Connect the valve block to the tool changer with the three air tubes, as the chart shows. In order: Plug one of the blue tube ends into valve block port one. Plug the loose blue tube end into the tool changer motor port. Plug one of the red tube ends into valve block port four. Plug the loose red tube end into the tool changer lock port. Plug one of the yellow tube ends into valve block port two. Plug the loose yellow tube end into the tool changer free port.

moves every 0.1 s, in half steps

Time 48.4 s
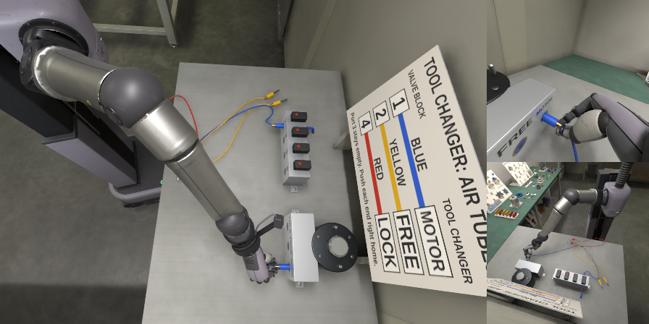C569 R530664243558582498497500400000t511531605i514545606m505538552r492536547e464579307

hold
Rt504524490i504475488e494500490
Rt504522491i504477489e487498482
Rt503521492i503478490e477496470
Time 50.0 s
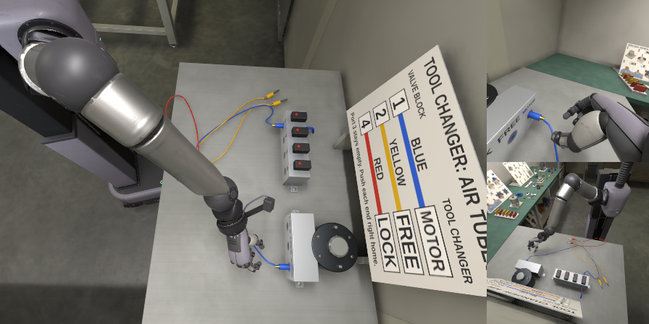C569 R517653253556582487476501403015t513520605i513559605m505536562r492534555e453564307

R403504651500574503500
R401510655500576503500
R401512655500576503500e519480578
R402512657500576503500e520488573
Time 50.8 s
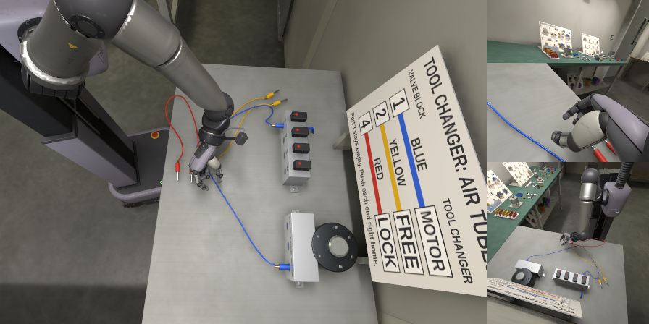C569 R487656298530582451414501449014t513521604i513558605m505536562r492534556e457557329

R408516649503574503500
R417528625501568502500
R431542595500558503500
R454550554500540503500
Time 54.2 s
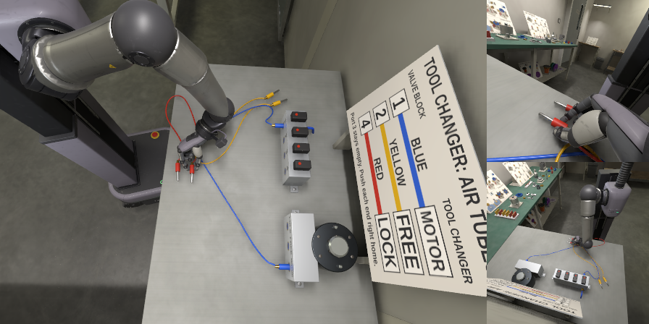C569 R472673312503583444400500494002t514528605i514548605m505536561r492534554e468571330

Rt501522491m500500497
R498500501m500500497r500500498
Rr500500498
Rm500500497r500500498
hold
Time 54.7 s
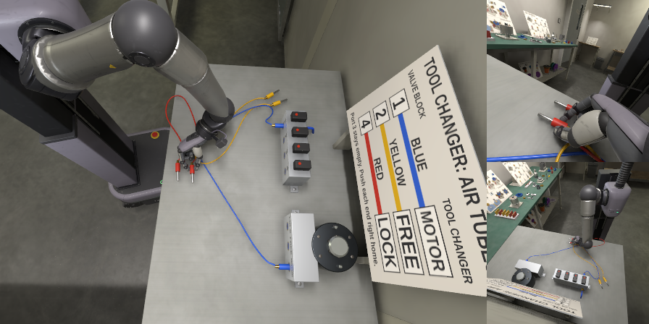C569 R472673312503583444400500494002t514528604i515548605m505536556r492534551e468571330

Rm500500498r500500498
Rm500500498r500498501
hold
hold
Rr500498502
hold
Rr500498502
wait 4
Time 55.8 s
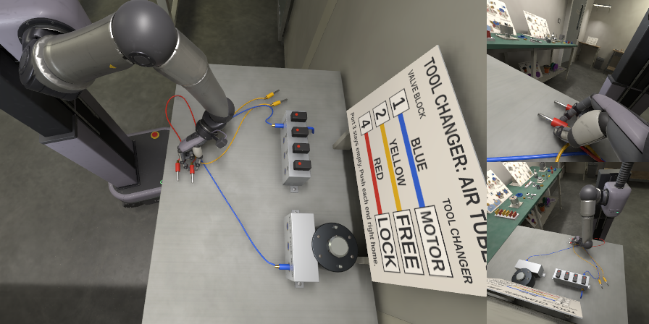C569 R472673312503583444400500494002t514528604i515548605m505536554r492529554e468571330

R498480501500492500500
R498460501500484500500
R503434500500470500500
R512420498500460500500
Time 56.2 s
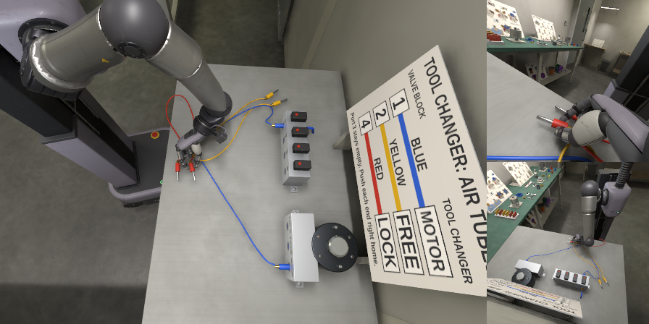C569 R472668312508583445401500485001t512529604i515548605m505536554r492529554e465567330

R529424497500450500500e454438520
R544440494500442500500
R562460492498438501500
R573478490498436501500
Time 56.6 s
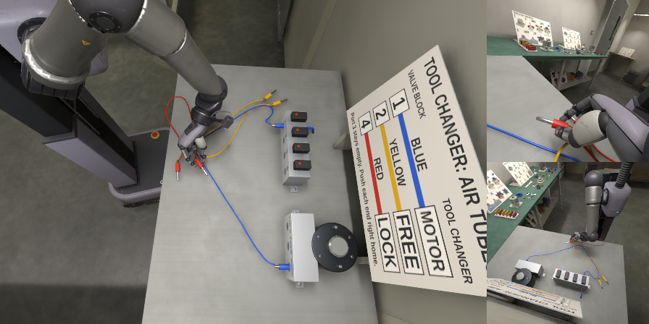C569 R480659311524583450410500456001t511529604i515548605m505536554r492529554e459559333

R579488491498434501500
R583494490500434500500
R583494490500434500500
R586496490500434500500
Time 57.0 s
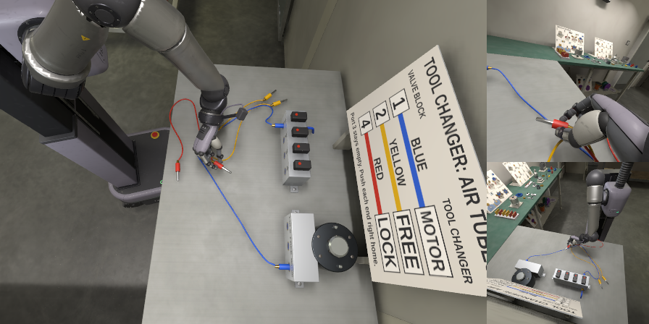C569 R493658309540583461431499428001t511529604i516548605m505536553r492529554e458558335

R586496490500432500500
R587498489500432500500
R587500489500434500500
R590506489500438500500
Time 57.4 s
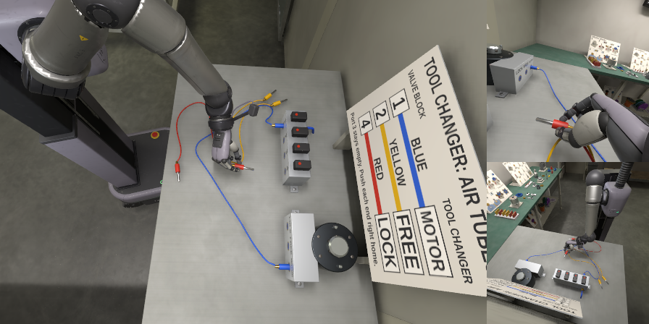C569 R508658308550583478460499408001t511529604i516548605m505536553r492529554e458558335

R593516489500446500500
R593524492500456500500
R581528494500468500500
R563526497500480500500
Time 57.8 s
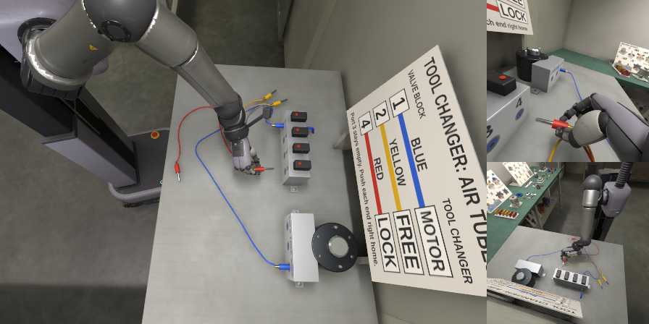C569 R522662307554584490482499402001t511529604i516548605m505536553r492529554e462562333

R537518497
hold
R506502500502498499500
hold
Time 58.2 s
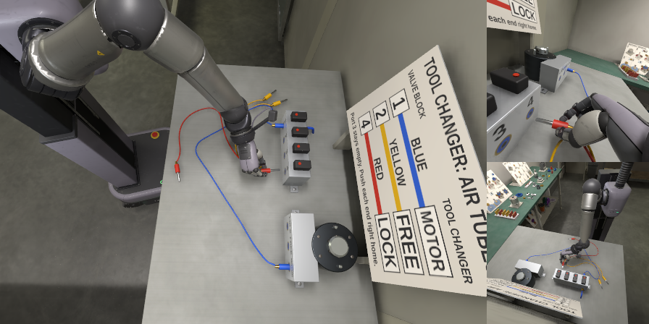C569 R525664307554584492486500401001t511529604i516548605m505536553r492529554e464565332

hold
hold
R508496501499510498500
R515496503500520497500
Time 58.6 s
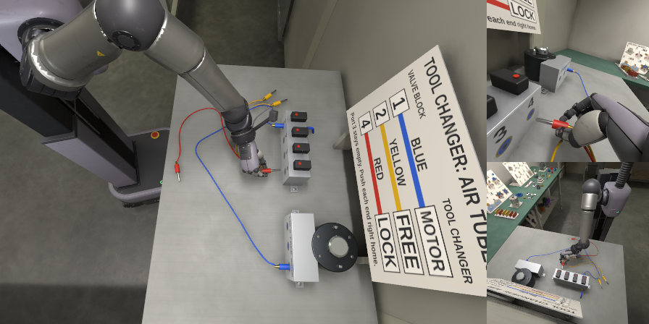C569 R526663307554583491483500401001t511529604i516548605m505536553r492529554e464565332

R520498502500520497500
R518498503
R514498501
R513498502
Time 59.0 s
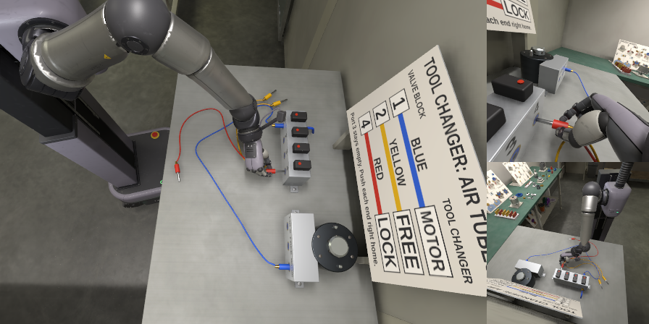C569 R529663307554583487476500403001t511529604i516548605m505536553r492529554e466568333

R511498504
R511500504
R513500502
R513500502
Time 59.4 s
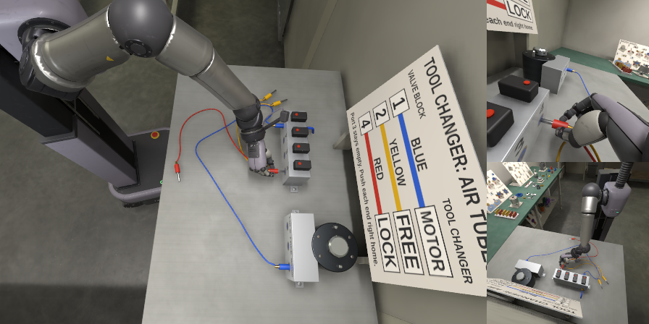C569 R531664307554583487476500403001t511529604i516548605m505536553r492529554e467569333

R513498502
R515498503
R517498504
R518500503
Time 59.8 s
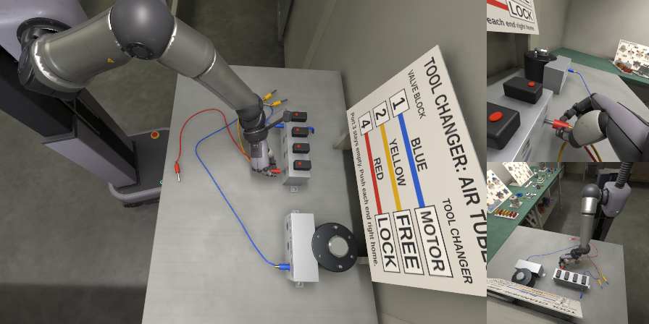C569 R533663307554583487476500403001t510529604i515548605m505536553r492529554e468570332

R515500503
hold
hold
hold
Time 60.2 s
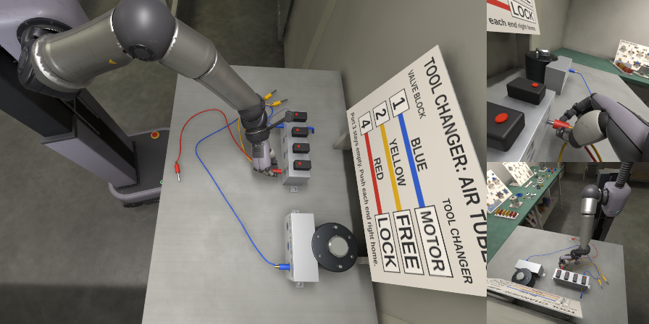C569 R533663307554583487476500403001t510529604i515548605m505536553r492529554e468571332

R497500503500490500500t504516494i501484493r500499502
R486500502498480501500t501505498i500495498r500500501
R473502499498466501500t500499500i500501500r500500499
R462502498500462503500t500498500i501502500e479468500
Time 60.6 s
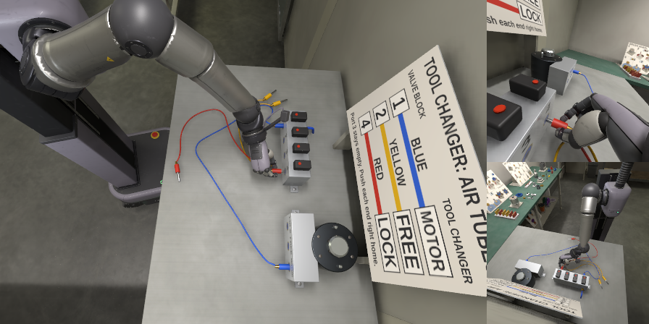C569 R532664307555583492487499401004t510527604i515551606m505536553r492529554e467569332

R463502500501468502500t499497500i500503500r500500499e482474500
R474500501
Rt500499500i500502500
Rt501499500i499501500m500500504r500502501
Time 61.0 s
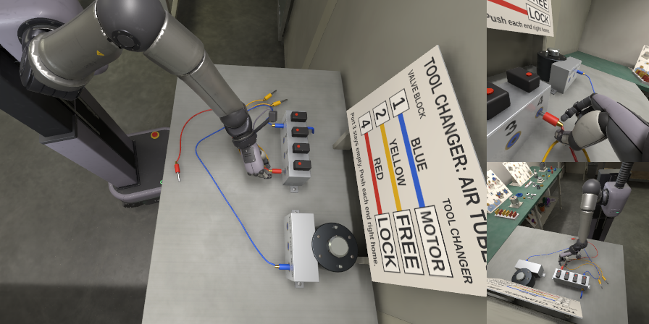C569 R528664307555584499498500400007t510525604i515553606m505536554r492529553e465566332

Rt502500501m500500505r500503502
Ri498500500m500500505r500503502
Rt502500500m500500505r500503501
Rt501506500i499494500m500500504
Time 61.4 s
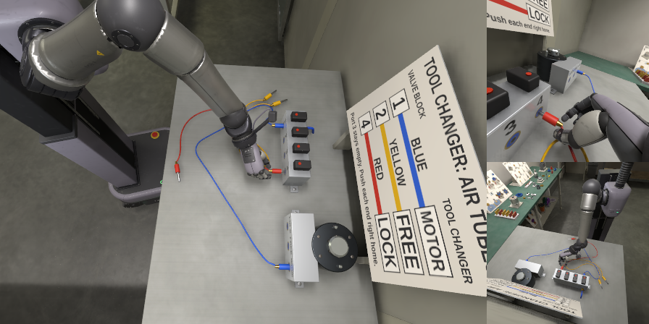C569 R528664307555584499498500400007t512525605i513553606m506536560r492533555e465566332

Ri500494500
Ri501493500
Rt500506500i501493500
Rt500506499i500498499
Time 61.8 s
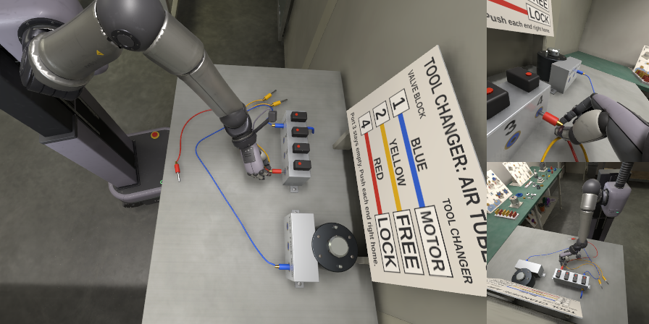C569 R528664307555584499498500400000t512530605i513548607m506536562r492534555e465566332

Rt500507499i500499499
Rt501507499i501498499
R501498502t501511497i502487496
Rt503519493i504479492m500500498r500500498
R504498502t503526488i505473487m500500497
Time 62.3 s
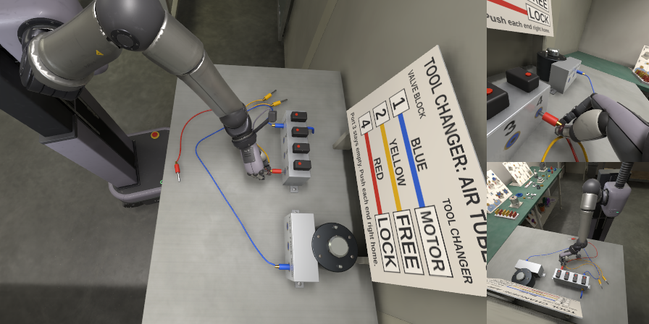C569 R528664307555584499498500400000t512531606i514546606m506536562r492534555e464566332

R507498502r500500497
R511498504t503525489m500500497
R517498504r500500498
R522500507m500500497r500500498
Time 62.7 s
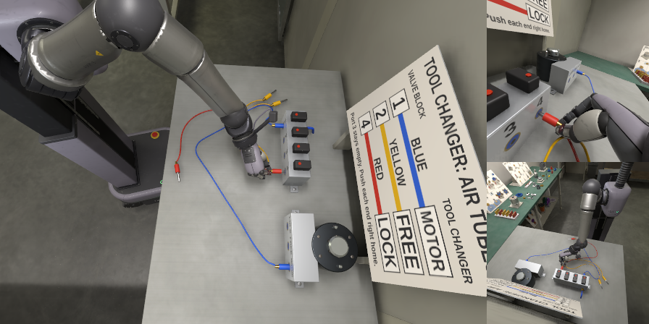C569 R529664307555584499497500400000t511532605i514545606m506536558r492534552e465566332

R528500508r500500498
R532500507
R534500506m500500498r500500498
R534500506
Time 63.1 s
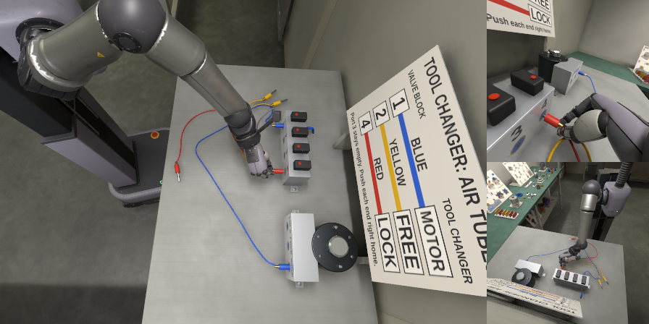C569 R531664307555584498497500400000t508532605i514546606m506536556r492534550e466567332

R529500507
R526500506m500501498r500501499
R525500508
hold
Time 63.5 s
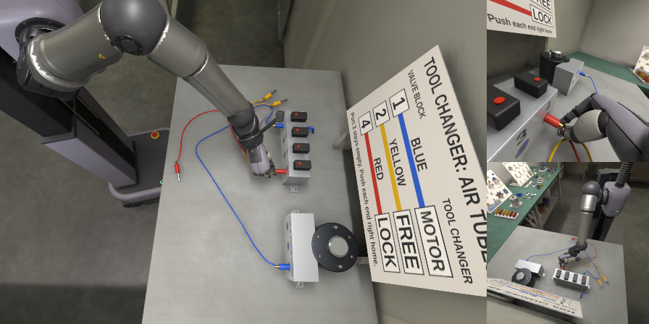C569 R532664307554584498497500400000t508532605i514546606m506537553r492535548e466568332

Rr500501499
hold
hold
R515502505
R507502505
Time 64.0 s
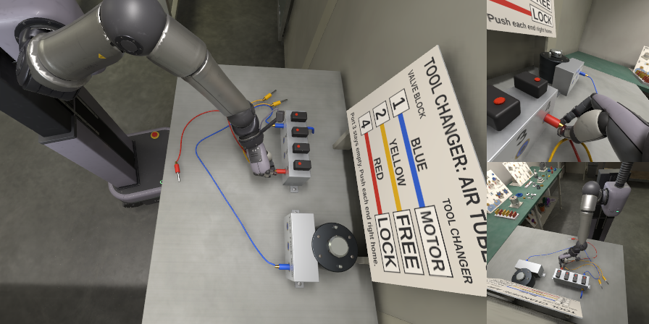C569 R532664307554584498497500400000t508532605i513546606m506537553r492536547e466568332

R494502502
R484502503
R481502503
hold
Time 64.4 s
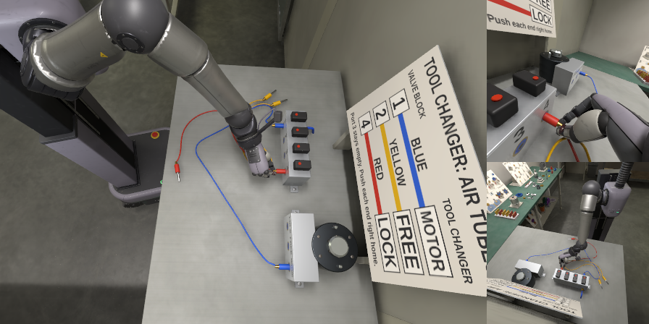C569 R531664307555583499498500400000t510532605i514545606m506537553r492536547e465567332

hold
hold
R491498502
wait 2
R494498502t502516493i503483492m500500502r500500501
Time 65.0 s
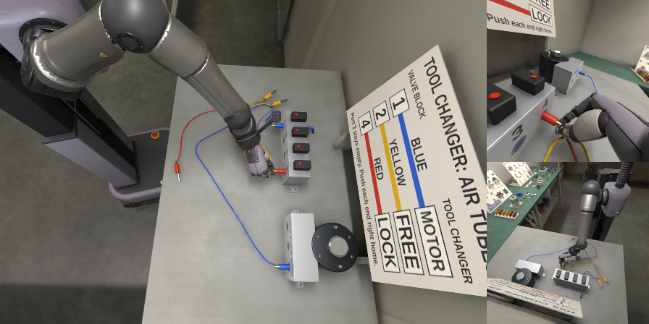C569 R531664307555583499498500400000t512532605i514545606m506537553r492536547e465566332

R494494502t501501498i500500499m500499506r500499504
R486478502498502501500t500490499i499513500m500498507
R476458502498506501500t500489500i499515500m500499507r500499505
R451438507500520500500t499489500i499512499m500500502r500499505
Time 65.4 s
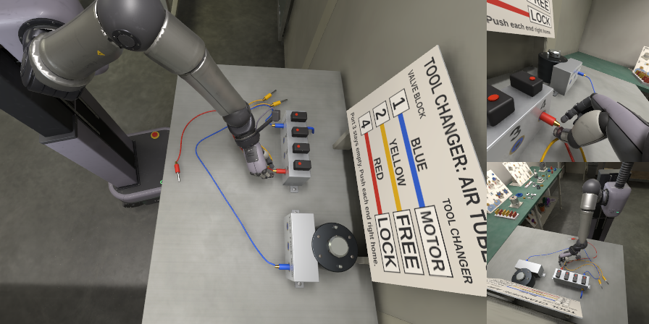C569 R529662307555584498497500400008t513525604i513554606m506536560r492535551e464565332

R429430513500536500500t499495500i499504499m500500502
R402448523500554500500t500499500m500501501
R381472533499566498500t500501500i500499500
R368494539497576500500
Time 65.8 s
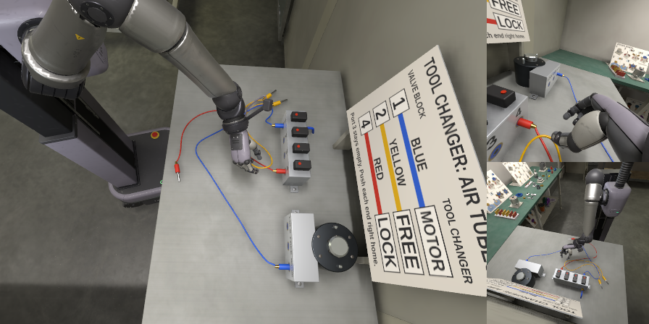C569 R517654309553583486474500403015t513520605i512559605m506536562r492534555e457557335

R363504543497580500500
R362508544498584501500
R360510545498584501500
R360512545498584501500e501500517
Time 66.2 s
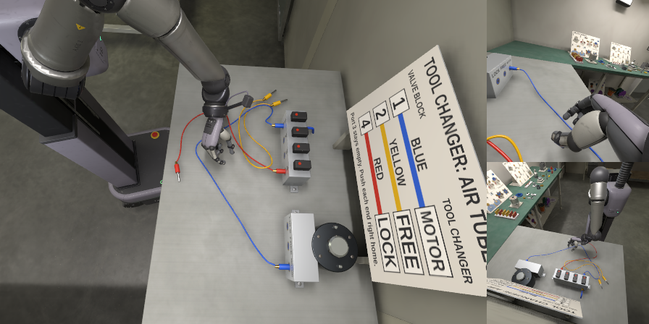C569 R496654314543583464436500423014t513520605i513558605m506537562r492534555e456555339

R362512544498584501500e502502512
R363512543500584500500
R366514540500582500500
R378526530500576500500
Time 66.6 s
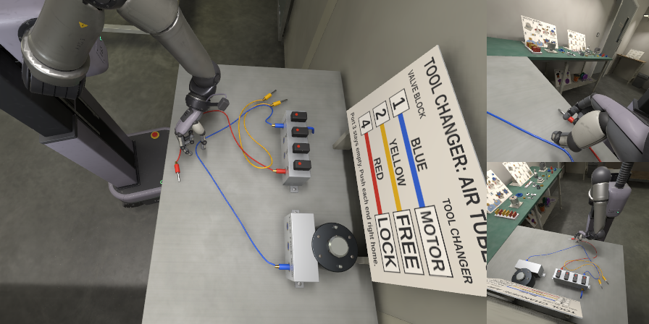C569 R477656319527583451412500453014t513520605i513558605m506537562r492534555e456555340

R398540516498566501500
R430550501498550501500
R461548491498532501500
R482536491
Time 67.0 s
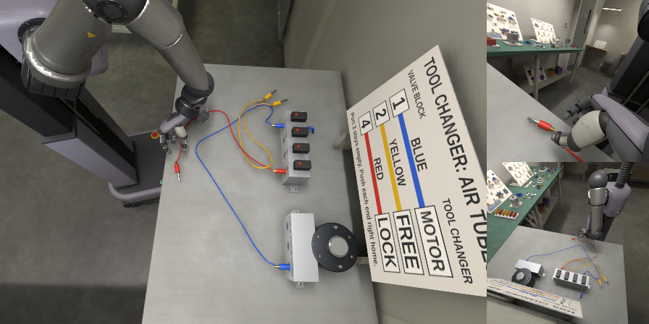C569 R461663321508582444401500486014t513520605i513558605m506537562r492534555e460559338

R492520494
hold
hold
hold
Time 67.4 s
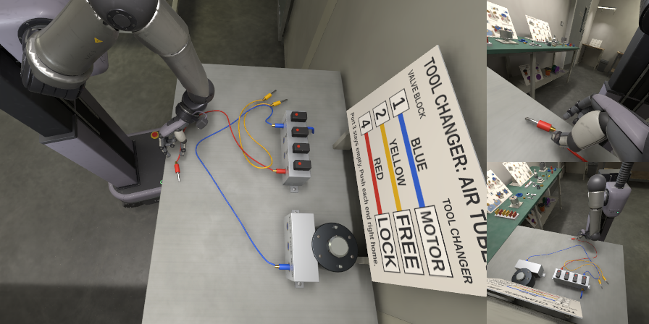C569 R460666320506582444401500489014t513520605i513558605m506537562r492534555e462561338

R499504493500494500500
R499512483500488500500
R498524470500482500500
R499532464502480499500
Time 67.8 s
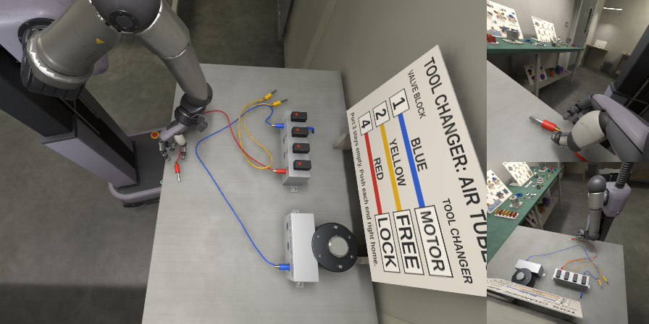C569 R460667318509582444401500484014t513520605i513558605m506537562r492534555e462562338

R500534466500482500500
R501532473
R500524482500494500500
hold
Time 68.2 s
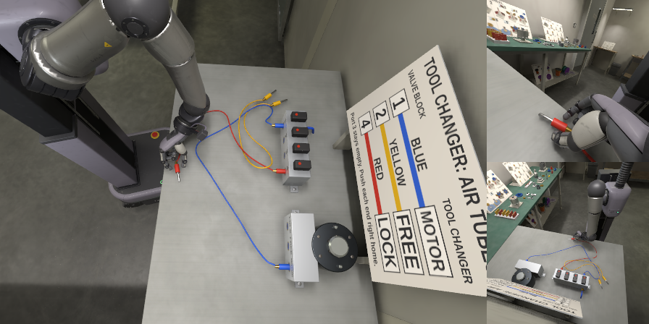C569 R461673312513583445403500476014t513520605i513558605m506537562r492534555e465566339

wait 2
R498500501
hold
Rt499504500i500497500
Rt499505500i500496500
Ri500496500
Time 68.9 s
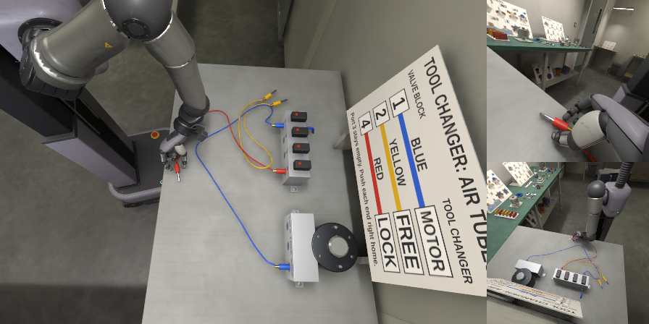C569 R461673312514583445403500476011t513523605i513556605m506537562r492534555e466566339

R498502501t499505500i500496500
Rt499505500i500496500
Rt499505500i500496500
Rt499506499i501496500
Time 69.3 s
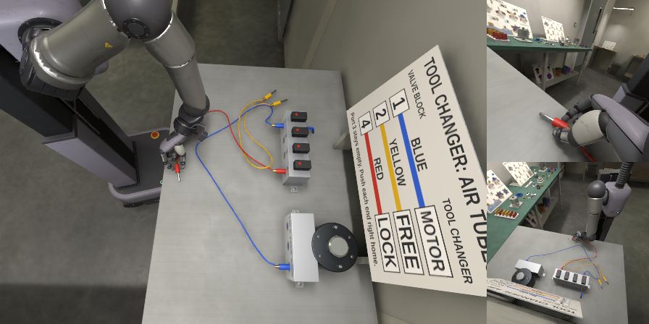C569 R461673312514583445403500476005t514527605i513552605m506537562r492534555e466566339

Rt499507499i501495500
Rt499506498i501495499
Rt500514495i502488495m500500498r500500498
Rt500521491i503481491m500500497
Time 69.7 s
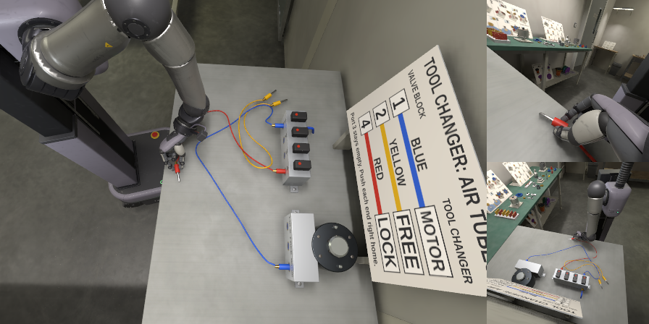C569 R461673312513583445403500476003t514529605i514550606m506537562r492534555e466566339

Rt501521491i503480491r500500497
Rt501521491m500500497
Ri503480491r500500498
Rt501520492m500500497r500500498
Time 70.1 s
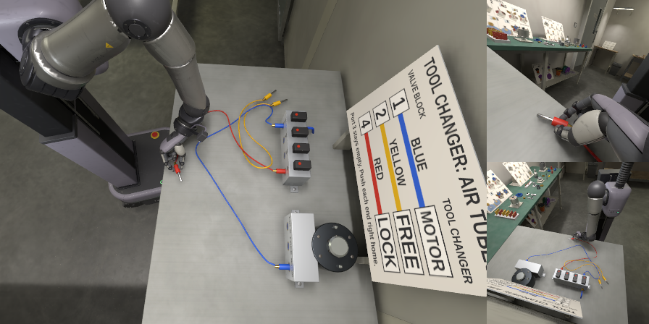C569 R461673312513583445403500476001t514530604i516550605m506537558r492534552e466567339

hold
Rm500500497r500500498
hold
Rm500500498r500500498
Rm500500498r500498502
Ri503483493
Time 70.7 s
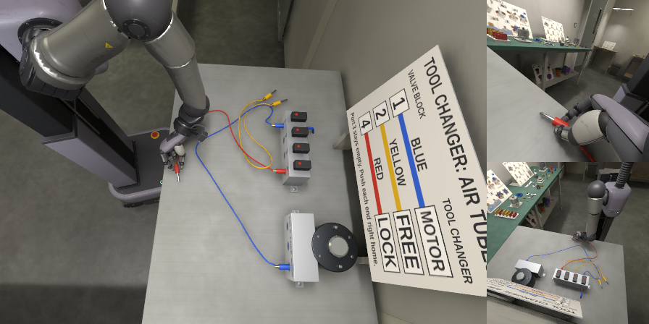C569 R461673312513583445403500476001t514530604i513550605m506537553r492533550e466567339

hold
Rr500498502
hold
Rr500498502
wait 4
R498480501500494500500
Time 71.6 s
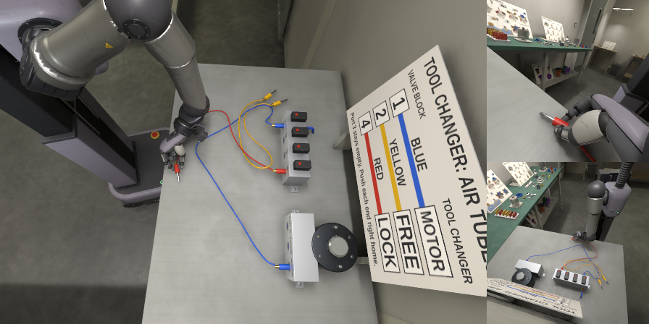C569 R461673312513583445403500476001t514530604i513550605m506537553r492529554e466567339

R500458500500488500500
R508428494500478500500e448436507
R517412483500466500500
R541420462500454500500
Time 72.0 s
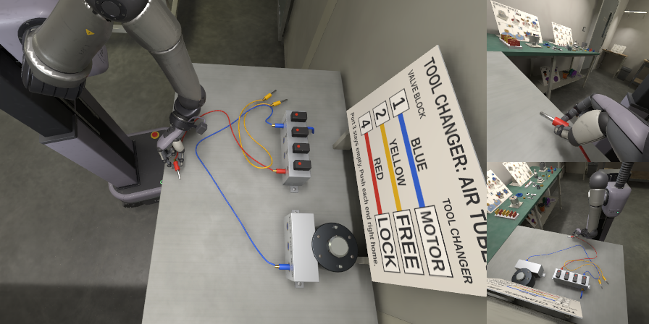C569 R463663311520583448407500464001t514530604i513550605m506537553r492529554e460559339

R564442443500444500500
R584466426498438501500
R596484418498434501500
R602492413498434501500
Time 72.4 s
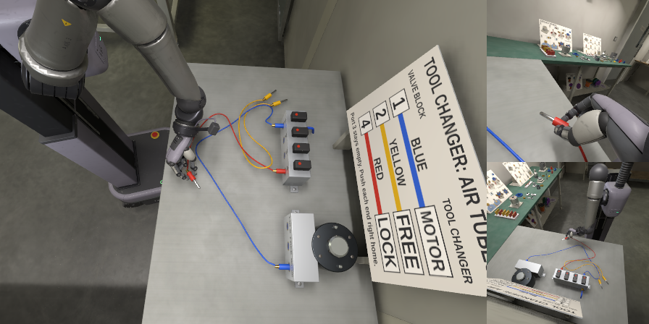C569 R476658300535583457423500436001t514530604i513550605m506537553r492529554e454553338

R604494412500432500500
R605496411500432500500
R605496411500432500500
R605496411499432498500
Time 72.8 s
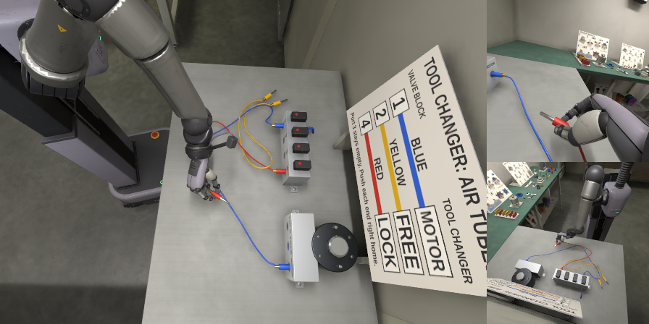C569 R493658287548583473450500413001t514530604i513550605m506537553r492529554e455555333

R605496411497432500500
R606500412500434500500
R608506417500438500500
R604516430500448500500
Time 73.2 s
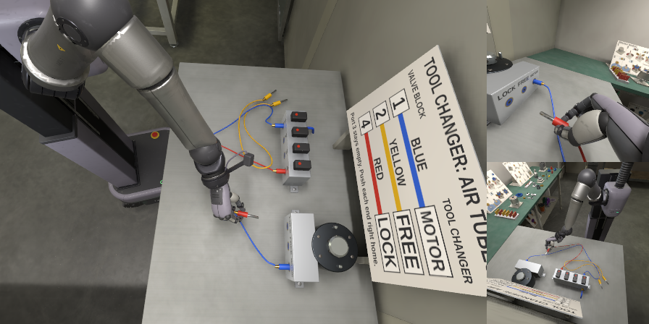C569 R510658274554583491482500402001t514530604i513550605m506537553r492529554e456558324

R597526447498460501500
R581528468498474501500
R562528484499484498500
R540518495
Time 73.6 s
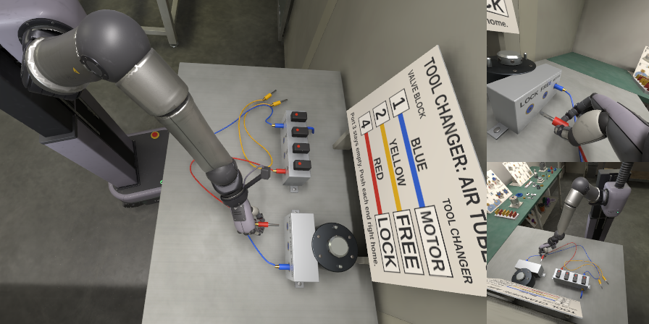C569 R523662269554584498497500400001t514530604i513550605m506537553r492529554e461566318

hold
R507504499
hold
hold
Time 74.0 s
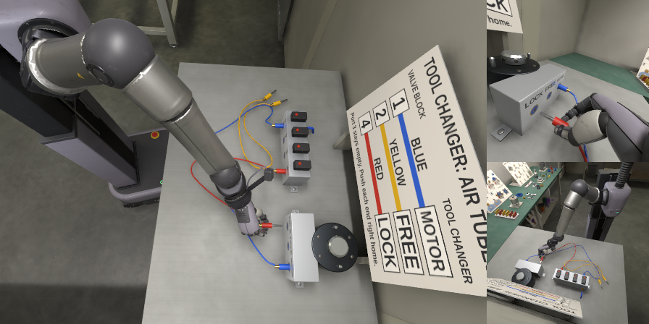C569 R524663269555583499498500400001t514530604i513550605m506537553r492529554e462568317

hold
R507498502
R514498501
R523500502
R523500502
